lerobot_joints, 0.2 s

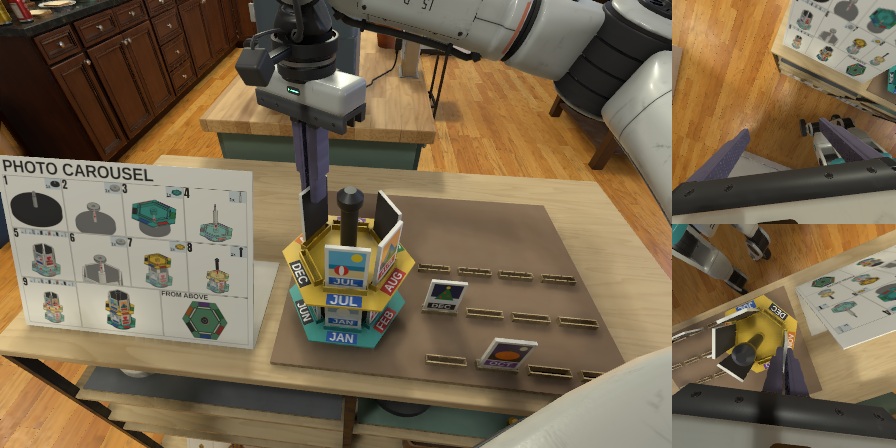R joints 100 35 -85 88 -82 101 117, 498 -173 1053, 0 0 -100, 89 46 0, 5. L joints -15 132 29 96 131 -93 23, 403 363 1175, 0 0 -100, 0 -100 0, 128. Torso joints 377. Base. Head -26 44. Camera 144 -36 1350, 65 -32 -69, -44 -90 0
{"right_j1.pos": 100.1, "right_j2.pos": 34.7, "right_j3.pos": -84.6, "right_j4.pos": 88.2, "right_j5.pos": -82.0, "right_j6.pos": 101.3, "right_j7.pos": 117.1, "right_grip.pos": 4, "left_j1.pos": -15.0, "left_j2.pos": 131.6, "left_j3.pos": 29.0, "left_j4.pos": 95.6, "left_j5.pos": 130.7, "left_j6.pos": -93.4, "left_j7.pos": 23.3, "left_grip.pos": 100, "t1.pos": 377.3, "forward.pos": 0.0, "left.pos": 0.0, "turn_left.pos": 0.0, "pan.pos": -26.0, "tilt.pos": 43.9}

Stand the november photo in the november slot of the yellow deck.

{"right_j1.pos": 99.5, "right_j2.pos": 35.5, "right_j3.pos": -84.6, "right_j4.pos": 89.3, "right_j5.pos": -82.3, "right_j6.pos": 100.5, "right_j7.pos": 116.4, "right_grip.pos": 0, "left_j1.pos": -15.1, "left_j2.pos": 131.6, "left_j3.pos": 29.0, "left_j4.pos": 95.6, "left_j5.pos": 130.7, "left_j6.pos": -93.4, "left_j7.pos": 23.3, "left_grip.pos": 100, "t1.pos": 377.3, "forward.pos": -0.2, "left.pos": 0.0, "turn_left.pos": 0.0, "pan.pos": -26.1, "tilt.pos": 43.9}
